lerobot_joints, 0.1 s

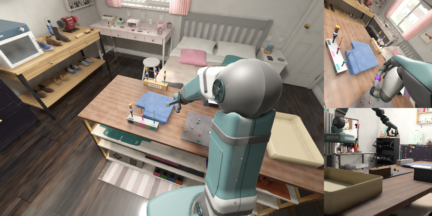R joints 2 16 122 5 0, 568 27 1079, 0 -2 -100, 100 -4 0, 5, tips 17 30 106, 19 57 108, 7 44 67. Torso joints 725. Base. Head -8 47. Camera 23 205 1675, 68 -12 -72, -14 -99 3
{"j1.pos": 1.8, "j2.pos": 15.8, "j3.pos": 122.3, "j4.pos": 5.1, "j5.pos": 0.3, "grip.pos": 5, "thumb_x.pos": 17.4, "thumb_y.pos": 30.4, "thumb_z.pos": 106.2, "index_x.pos": 18.6, "index_y.pos": 56.8, "index_z.pos": 107.7, "middle_x.pos": 6.6, "middle_y.pos": 44.2, "middle_z.pos": 67.1, "t1.pos": 725.0, "forward.pos": 0.0, "left.pos": 0.0, "turn_left.pos": 0.0, "pan.pos": -8.1, "tilt.pos": 46.5}

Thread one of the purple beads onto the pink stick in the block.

{"j1.pos": 1.9, "j2.pos": 15.1, "j3.pos": 123.0, "j4.pos": 4.8, "j5.pos": 0.4, "grip.pos": 3, "thumb_x.pos": 17.3, "thumb_y.pos": 31.7, "thumb_z.pos": 105.2, "index_x.pos": 19.5, "index_y.pos": 53.3, "index_z.pos": 106.0, "middle_x.pos": 6.6, "middle_y.pos": 44.2, "middle_z.pos": 67.2, "t1.pos": 725.0, "forward.pos": 16.5, "left.pos": -0.7, "turn_left.pos": -5.8, "pan.pos": -8.0, "tilt.pos": 46.5}
